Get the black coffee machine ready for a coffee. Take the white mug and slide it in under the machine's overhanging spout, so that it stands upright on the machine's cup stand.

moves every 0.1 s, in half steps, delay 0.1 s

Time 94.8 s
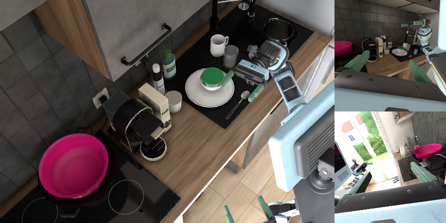C557 R541750429436508423425517564110e605809504 L540769338468507594594517531110e574819232

hold
R502500504504502498500
R506502511510506495500
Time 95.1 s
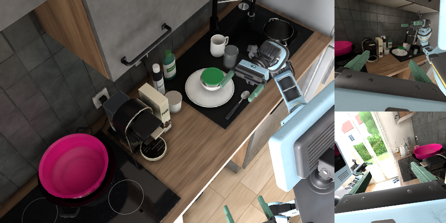C557 R541750429436509424425516565110e605809504 L540769338468507594594517531110e574819232

R511502521518510492500
R513502528526514489500
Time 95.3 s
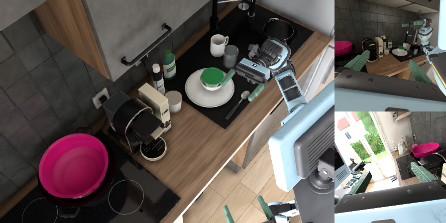C557 R543750431434515427428514568110e606806505 L540769338468507594594517531110e574819232

R515504535529516486500
R516506539529518486500
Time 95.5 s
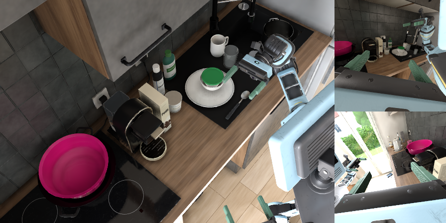C557 R544751435431526433433510573110e609800505 L540769338468507594594517531110e574819232

R515506543529518486500
R514506545532518486497
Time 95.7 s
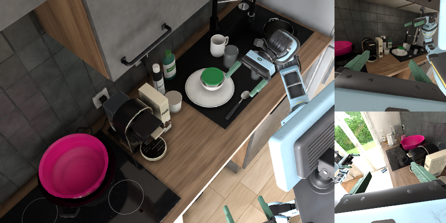C557 R546751439428537441438505579110e611796505 L540769338468507594594517531110e574819232

R515508549532518486500
R514510553530518484500
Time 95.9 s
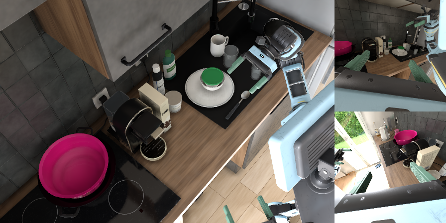C557 R548752445427547451444499583107e614791504 L540769338468507594594517531110e574819232

R512510559528518484500
R512512565529518486500
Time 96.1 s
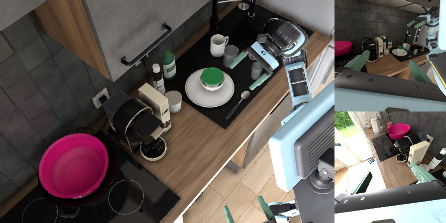C557 R549753453427558464450492586107e616787504 L540769338468507594594517531110e574819232

R511514572530520484500
R510516579529522483497
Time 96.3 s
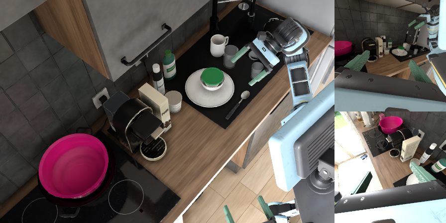C557 R551755461428566476456485589107e617785503 L540769338468507594594517531110e574819232

R506520589526522483500
R504526600526522483500
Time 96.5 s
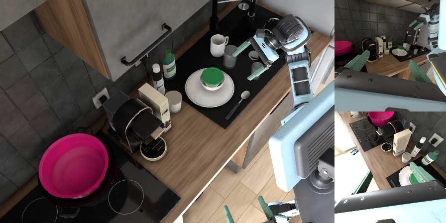C557 R551757468430570485461480590104e618784503 L540769338468507594594517531110e574819232

R502528596522520485500
R500524578515516489500
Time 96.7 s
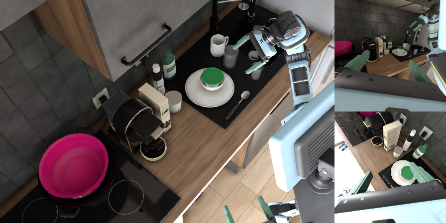C557 R552759478434575496466475591104e617786503 L540769338468507594594517531110e574819232

R498522565511512491500e503514503
R495522565510512492497e517508502
